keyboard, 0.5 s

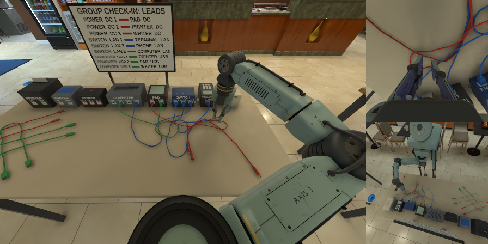R 165 426 452, 0 100 1, -89 0 45, 18. Base. Head 0 46. Camera 1294, 0 72 70, 100 0 0

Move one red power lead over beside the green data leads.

> d56 f2 s13 q25
